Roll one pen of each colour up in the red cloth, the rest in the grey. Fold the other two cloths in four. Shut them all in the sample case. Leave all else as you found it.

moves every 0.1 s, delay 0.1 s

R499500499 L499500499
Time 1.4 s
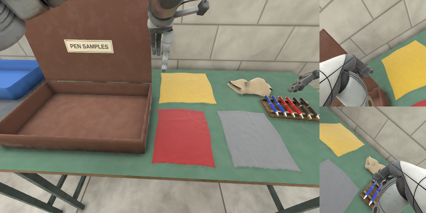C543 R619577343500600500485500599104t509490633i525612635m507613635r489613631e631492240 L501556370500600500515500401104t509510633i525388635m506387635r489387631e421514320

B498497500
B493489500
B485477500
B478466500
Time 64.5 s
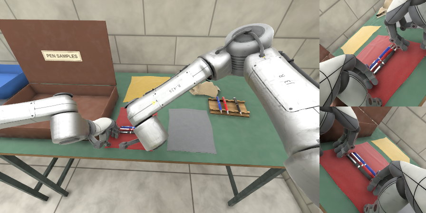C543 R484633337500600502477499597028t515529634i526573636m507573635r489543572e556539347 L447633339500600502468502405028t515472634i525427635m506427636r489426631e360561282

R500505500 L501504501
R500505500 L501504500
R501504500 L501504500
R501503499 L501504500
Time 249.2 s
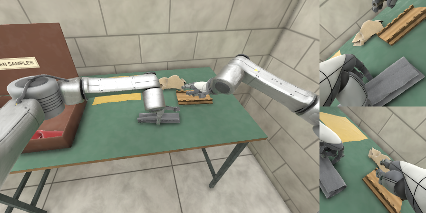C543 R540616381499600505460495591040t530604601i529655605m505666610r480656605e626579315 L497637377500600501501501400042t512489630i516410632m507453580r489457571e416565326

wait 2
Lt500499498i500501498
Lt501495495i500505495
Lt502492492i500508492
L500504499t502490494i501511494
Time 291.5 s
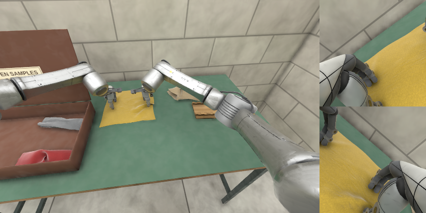C543 R478636405500600500473500596041t514522634i526579635m507579635r489543571e564589340 L431636399500600500521500402040t514478634i526421636m507422636r489457571e384561309

Rt502526492i499486497m499487496r500500497 Lt500496499i500504499m500503499
Rt500514496m500491499r500500497 Lt501487497i499508499m500507498r500500497
Rt496480506i501508503m501507504r500500503 Lt501480495i499512498m500511497
Rt495474507i501511503 Lt501487497i499508498m500508498r500500497
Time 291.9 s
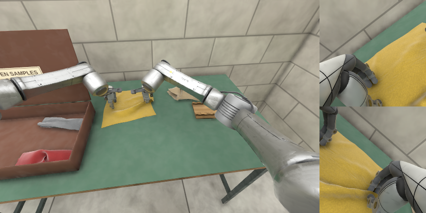C543 R479636405500600500473500596002t519548627i524566632m506567631r489544567e564589340 L431636399500600500521500402031t515473633i525426635m507426634r489457571e384561309

Rt496479505 Lt498509502i501493501m500494502r500500502
Rt499493501 Li501490502
R500500499t500498500 Lt498512503
hold
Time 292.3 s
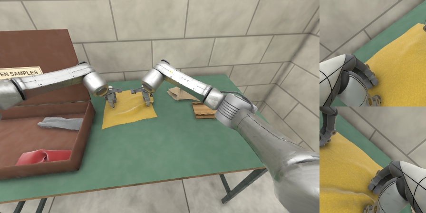C543 R478636405500600500473500596035t514525634i525577635m507575635r489544571e564589340 L431636399500600500521500402028t515470633i525427635m507426635r489457570e384561309

Ri500499500 Li500498501
Rt500501500
R501499499 L500499499
R501496499 L500497499501499500500i500498500
R501493500 L500494499
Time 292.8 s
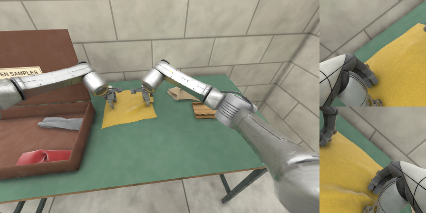C543 R479636405500600500473500596035t514525634i525576635m507576635r489544571e564589340 L431636399500600500521500402035t514475634i526424636m507424635r489456571e384560309

R500491499 L501492499501500500500i500500499
R500493499 Li500501500
L501498499
hold
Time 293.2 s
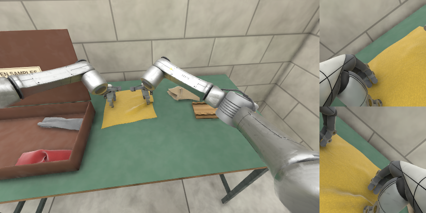C543 R478633405500600500473500596034t514525634i525576635m507576635r489544571e564587341 L431633399500600501522501402035t514475634i526423635m507424635r489456571e383559308

hold
R500501501t500499500i500501500m500501500 L501499497t500501500i500499500m500499500
R500501502t499496500i500505500m500505500 L501499495t499504500i500495500m500495500
R500500503t499492500i500508500m500508500 L501499494t499508500i500492500m500492500
R500500503t499491500i500509500m500509500 L501500493t499509500i500491500m500491500
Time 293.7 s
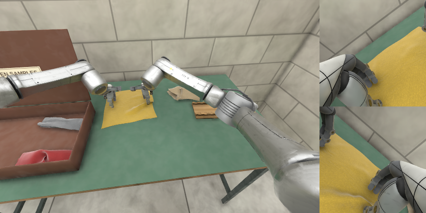C543 R478633406500600500473500596037t514524634i525577635m507577635r489544571e563587341 L432633398500600501522501402037t514476634i526422636m507422635r489456571e383559308

R500501503 L501500493
R500501503 L501501494
R500502502 L501502495
L501503496
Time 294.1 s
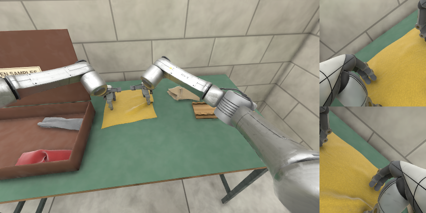C543 R478633407500600500473500596054t513515634i525586635m507586636r489544571e562586341 L432633396500600502522502402054t513484634i526414636m507414635r489456571e381558307

R501503499 L500503498
R501504499 L500504499
L501504499
R500503499 L501503499
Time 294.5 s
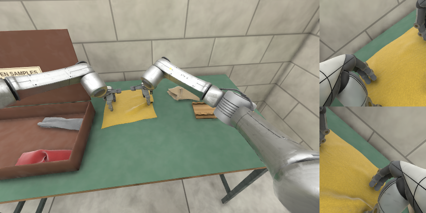C543 R478634408500600500473500596055t513515634i525586635m507586636r489544571e562587341 L432634395500600501522501402055t513485634i526413636m507413635r489456571e381559307

hold
hold
hold
R501502499 L500502499
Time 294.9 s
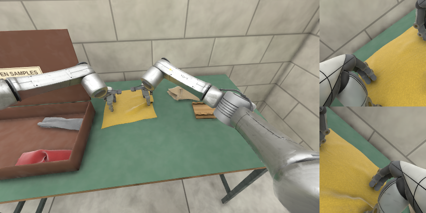C543 R478635407500600500473500596055t513515634i525586635m507586636r489544571e562587341 L432635395500600501522501402055t513485634i526413636m507413635r489456571e381559307

R501504499501501501500 L500504499
R500505499 L501505499
R500504499 L501504499
R500503499
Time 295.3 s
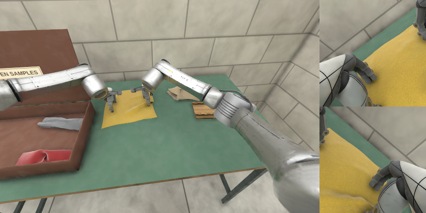C543 R478636408500600501474499596055t513515634i525586635m507586636r489544571e562588340 L432636395500600501522501402055t513485634i526413636m507413635r489456571e381560307

hold
Lt500501500
Rm500501500
Rt501503500i500498500m500498500 Lt500497500i500502500m500502500
Rt501506500i500495500m500495500 Lt501495500i500505500m500505500
hold
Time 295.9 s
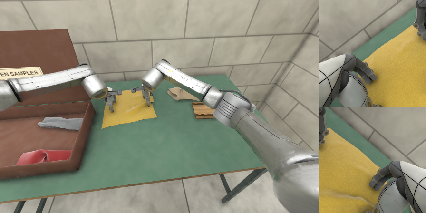C543 R478636408500600501474499596054t513515634i525585635m507585635r489544571e562588341 L432636395500600501522501402054t513484634i526414636m507414635r489456571e382560307

Ri500495500m500495500 Li500505500m500505500
Rt501504500i500495500m500495500 Lt501496500i500505500m500505500
Rt501504500i500495500m500495500 Lt501496500i500506500m500505500
Rt501504500i500495500m500495500 Lt501496500i500506500m500505500
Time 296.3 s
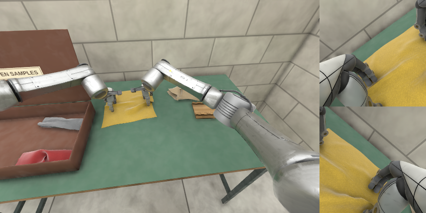C543 R478636408500600501474499596044t513519634i525578635m507579635r489544571e562588341 L432636395500600501522501402044t513481634i526420636m507421635r489456571e382560307

Rt501505500i500495500m500495500 Lt501495500i500506500m500505500
Rt501505500i500495500m500495500 Li500506500m500505500
Rt501505500i500495500m500495500 Lt501495500i500506500m500505500
Rt501505500i500495500m500495500 Lt501495500i500506500m500505500
